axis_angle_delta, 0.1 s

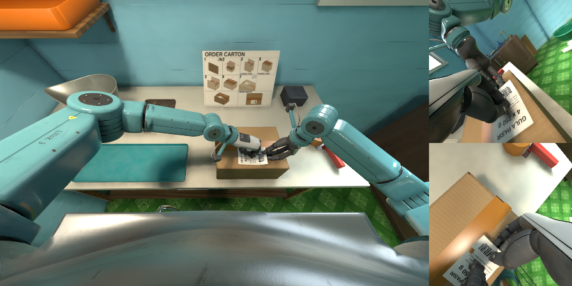R 362 -207 162, 0 71 -71, 0 -71 -71, 14, tips 16 34 124, 21 63 125, 3 63 125. L 363 -145 149, 0 -26 -97, 0 97 -26, 0, tips 14 -45 122, 22 -50 125, 4 -49 125. Base. Head 0 58. Camera 103 1 661, 53 0 -85, 0 -100 0

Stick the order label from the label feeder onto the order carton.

right position: 0.1 -0.8 0.1; gripper: 1.3; thumb: 0.0 0.0 0.0; index: 0.1 -0.2 0.1; middle: 0.1 -0.2 0.0
left position: 0.0 -0.4 -0.4; rotation: 0.91 0.37 -0.17 0.2; thumb: 0.2 -1.0 -0.4; index: -0.1 0.9 -0.4; middle: 0.1 0.4 -0.2
base: 0.0 0.0 0.0
head: 0.1 0.0
